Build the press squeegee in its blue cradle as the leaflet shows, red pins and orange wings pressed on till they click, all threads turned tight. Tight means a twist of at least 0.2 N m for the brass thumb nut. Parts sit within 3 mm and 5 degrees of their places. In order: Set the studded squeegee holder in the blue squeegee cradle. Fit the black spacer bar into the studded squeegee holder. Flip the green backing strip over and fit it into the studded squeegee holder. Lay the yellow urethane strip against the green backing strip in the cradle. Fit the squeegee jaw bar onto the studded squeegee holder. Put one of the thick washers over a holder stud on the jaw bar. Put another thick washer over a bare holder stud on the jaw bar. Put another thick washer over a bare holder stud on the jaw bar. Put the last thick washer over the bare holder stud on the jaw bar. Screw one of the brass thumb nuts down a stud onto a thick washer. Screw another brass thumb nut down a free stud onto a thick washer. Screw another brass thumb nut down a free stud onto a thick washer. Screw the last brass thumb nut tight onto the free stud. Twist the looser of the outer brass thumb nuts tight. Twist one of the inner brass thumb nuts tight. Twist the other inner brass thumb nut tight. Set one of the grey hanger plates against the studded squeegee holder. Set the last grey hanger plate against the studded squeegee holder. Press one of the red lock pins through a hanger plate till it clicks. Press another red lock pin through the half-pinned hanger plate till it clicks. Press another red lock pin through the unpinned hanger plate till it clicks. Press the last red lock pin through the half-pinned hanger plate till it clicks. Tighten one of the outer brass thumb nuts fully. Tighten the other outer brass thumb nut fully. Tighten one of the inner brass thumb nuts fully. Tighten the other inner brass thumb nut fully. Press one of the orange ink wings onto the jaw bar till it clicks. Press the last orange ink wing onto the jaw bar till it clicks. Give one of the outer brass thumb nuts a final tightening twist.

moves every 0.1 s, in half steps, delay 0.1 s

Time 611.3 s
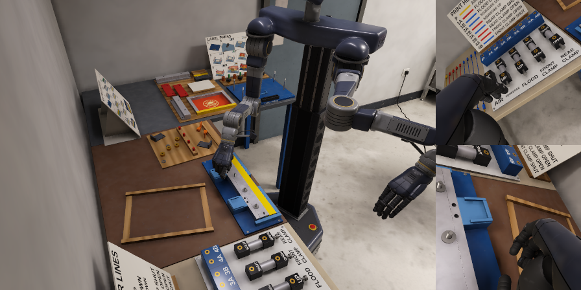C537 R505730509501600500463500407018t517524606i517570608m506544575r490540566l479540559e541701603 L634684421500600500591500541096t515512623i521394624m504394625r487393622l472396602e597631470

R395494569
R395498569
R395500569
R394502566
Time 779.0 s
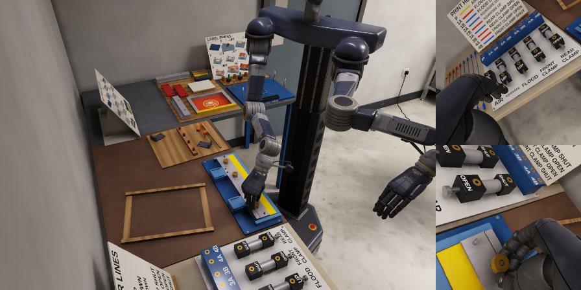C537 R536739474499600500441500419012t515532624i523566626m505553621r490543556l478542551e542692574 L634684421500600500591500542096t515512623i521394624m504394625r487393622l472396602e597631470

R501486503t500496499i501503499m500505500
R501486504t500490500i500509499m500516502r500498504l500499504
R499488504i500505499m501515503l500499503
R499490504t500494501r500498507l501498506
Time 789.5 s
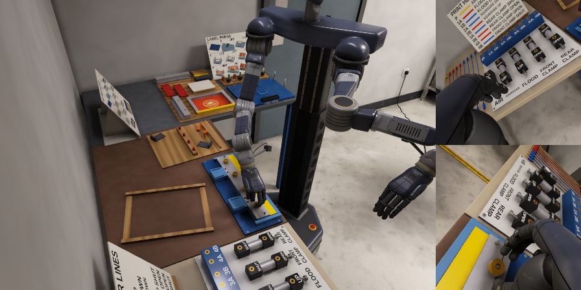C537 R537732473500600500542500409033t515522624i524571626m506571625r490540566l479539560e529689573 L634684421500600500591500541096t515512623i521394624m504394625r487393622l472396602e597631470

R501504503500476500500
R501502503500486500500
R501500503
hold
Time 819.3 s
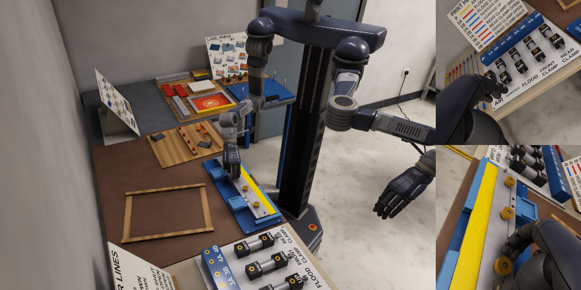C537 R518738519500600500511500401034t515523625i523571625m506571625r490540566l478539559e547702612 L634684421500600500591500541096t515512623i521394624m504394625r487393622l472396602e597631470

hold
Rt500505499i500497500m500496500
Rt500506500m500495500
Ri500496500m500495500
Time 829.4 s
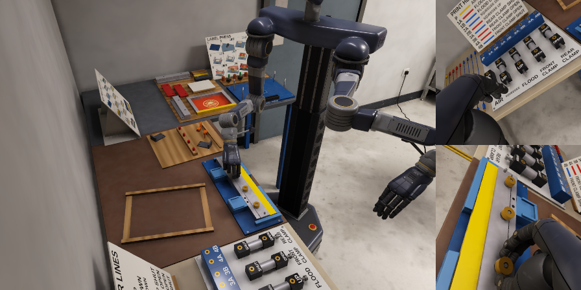C537 R518738518500600500511500401020t515530625i524566626m506565626r490540566l479539560e547702612 L634684421500600500591500541096t515512623i521394624m504394625r487393622l472396602e597631470

Rt501505499i500496499m500496499
Rt502518493i499487497m499487496r500500498l500501498
Rt504530486i498481494m499481492r500500497l501500497
R501500503500502500500t504534483i497480493m499480491l501500497
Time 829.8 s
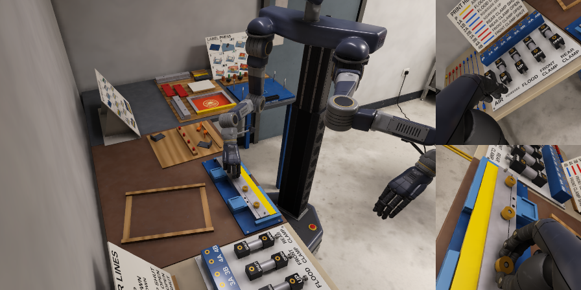C537 R518738519500600500511500401016t515533624i524565625m506564625r490540565l479539559e547702612 L634684421500600500591500541096t515512623i521394624m504394625r487393622l472396602e597631470

R501498503500514500500r500500497l501500497
R501498503500528500500r500500497
R499498502500536500500l500500498
R499498502500538500500r500500497l500500498
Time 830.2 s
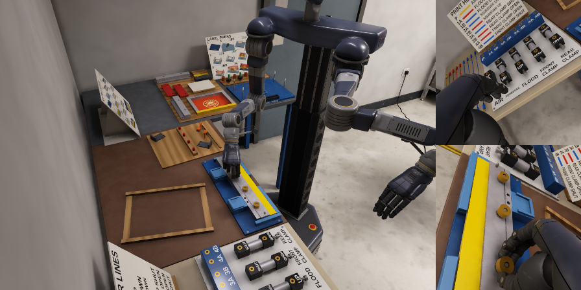C537 R518739519500600500496500400014t513534623i525563625m506563625r490540562l479539555e548702613 L634684421500600500591500541096t515512623i521394624m504394625r487393622l472396602e597631470

R499498502500538500500
R497498503500538500500t510533484r500501497l500501498
R497498503500538500500
R498498506500534500500t513533484m499480491r500501498l500501498
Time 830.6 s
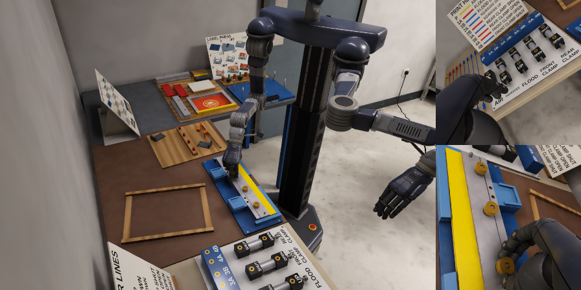C537 R518739519501600500469500405014t509534623i525562625m506564625r490541559l479540553e549702616 L634684421500600501591500542096t515512623i521394624m504394625r487393622l472396602e597631470

R499498504500522500500
Rt515533483r499501498l500501499
hold
hold
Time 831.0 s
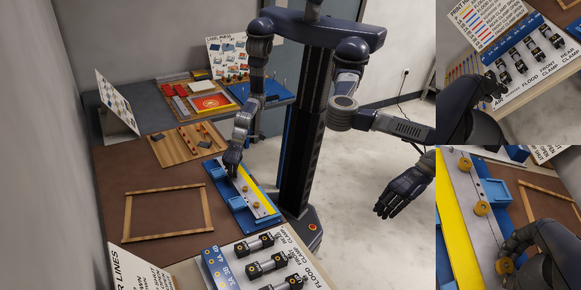C537 R518739519501600500457500410013t509534623i525562625m507564625r490542557l478541551e549702617 L634684421500600500591500541096t515512623i521394624m504394625r487393622l472396602e597631470

R499498504500510500500t516533483i495483493m498480490r500502499l500501500
R499498504500520500500
R501498504502522501500t518534483i496482493
R504498501500518500500i496479492m499485493
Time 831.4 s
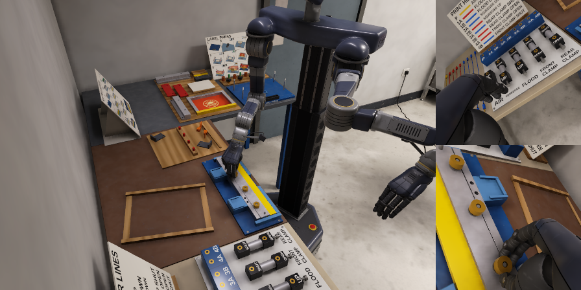C537 R518739519500600500449500414012t510535623i524564625m506560624r490543556l478542551e549702617 L634684421500600500591500541096t515512623i521394624m504394625r487393622l472396602e597631470

R504498501500512500500
hold
hold
Rt515533483i498478491m500493497
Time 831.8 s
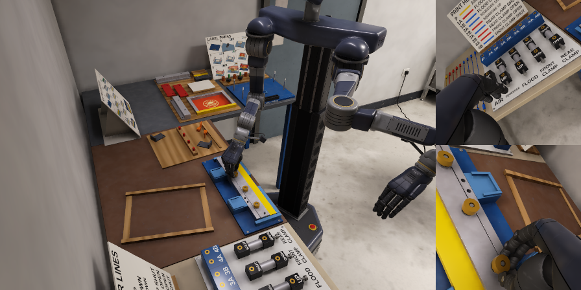C537 R517739520500600501443500418008t513535623i522565625m506553621r490543556l478542551e549702617 L633684421500600500591500541096t515512623i521394624m504394625r487393622l472396602e597631470

Rt511525489i499482494m500501501
R505498498t503508497i499493498m500504502
R502498501t499499500i499500500m500505502
R501496504500500500500t499497500i499501500m500505501
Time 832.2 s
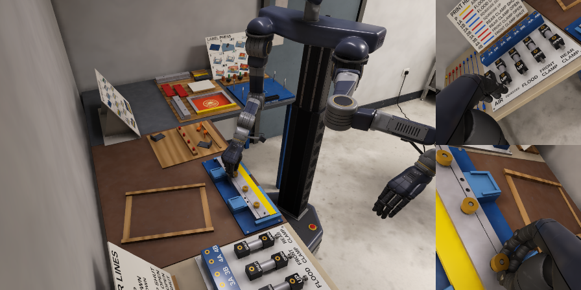C537 R517739520500600500443500418008t514535623i523566626m506550620r490543556l478542551e549702617 L633684422500600500591500541096t515512623i521394624m504394625r487393622l472396602e597631470

R501492504t500497500i499502500m500505501
R501488503t500496500i499503500m500505501
R499486502t501489501i500509499m501516503r500498504l501498503
R499488504i501507499m501520504r500499503l500499503
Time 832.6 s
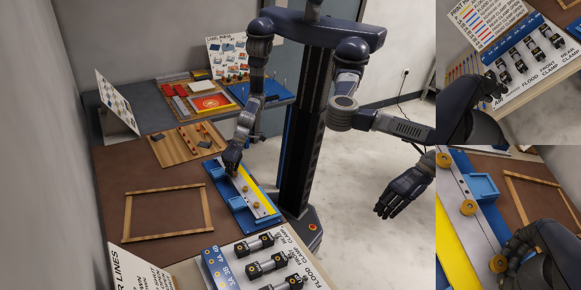C537 R517737520500600501443500418015t514532623i522569626m505555621r490543556l478542551e549702617 L634684421500600501591500542096t515512623i521394624m504394625r487393622l472396602e597631470

R499488504i501502500m501514503r500498507l501498505
R501488503i501497500m500505501r500499504l500499503
R501490503i501497500r500500504l500500502
Rt501499500m500499500r500500502l500500502
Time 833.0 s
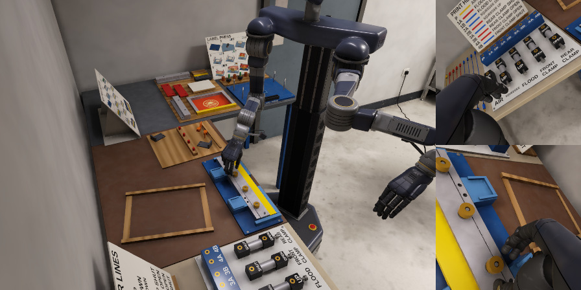C537 R517734520500600501443500418035t514522624i523573625m506573625r490541562l478540556e549702616 L634684421500600500591500541096t515512623i521394624m504394625r487393622l472396602e597631470

Rr500500502
Rr500500502
Rr500500502l501500501
R499498502500494500500t500503500i500499500r500499501l501499502
R501494503500486500500t501512498i499494499m500495499r500499499l501500500
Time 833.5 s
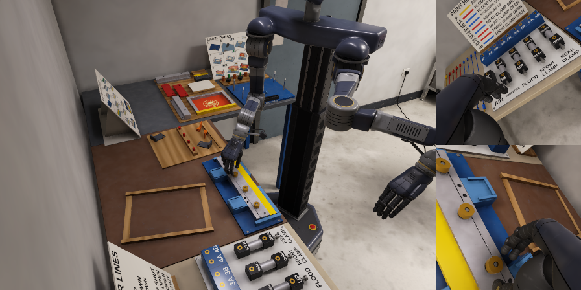C537 R517734520500600501443501418035t515522624i524572625m506572625r490541565l479540558e549702616 L634684421500600500591500541096t515512623i521394624m504394625r487393622l472396602e597631470

R502492501498476499500t500505500i500498500m500498500r500499500l500500501
R502494501498462499500t500497501i500500501m500500501r500500501
R502496501500454500500i501503501
R502494501500448500500
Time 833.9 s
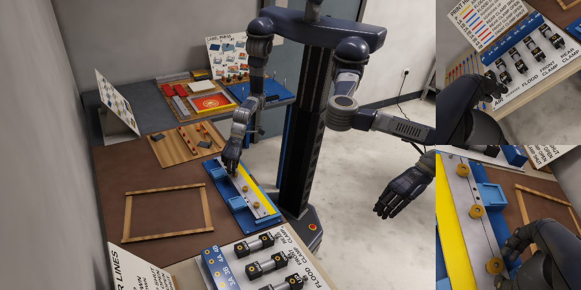C537 R517733520500600500463500407029t515526624i523570626m506570625r490540566l479539559e549702616 L634684421500600500591500541096t515512623i521394624m504394625r487393622l472396602e597631470

R504496501500446500500
R502498501498452499500
R502500501498462499500
R502504501500472500500
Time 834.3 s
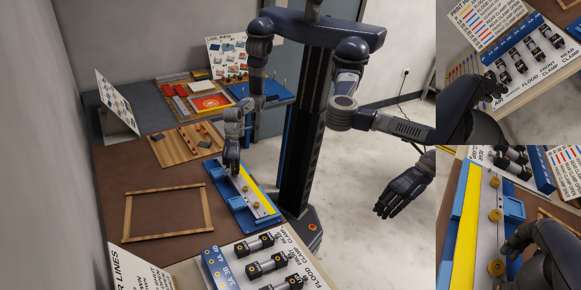C537 R518732519500600500500500400033t515523625i524571626m506571626r490540566l479539560e547702613 L634684421500600500591500541096t515512623i521394624m504394625r487393622l472396602e597631470

R501504503500482500500
hold
hold
R499510502
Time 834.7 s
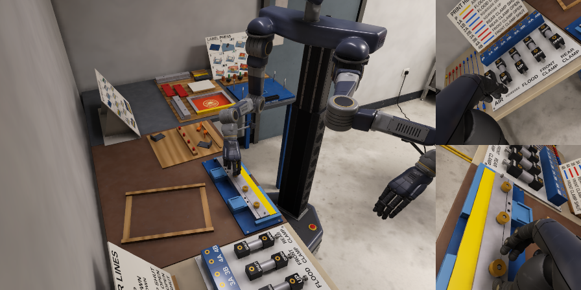C537 R518733519500600500511500401033t515523625i524571626m506571626r490540566l479539560e546702611 L634684421500600500591500541096t515512623i521394624m504394625r487393622l472396602e597631470

R499520502
R500524500
R500522500
R501514503
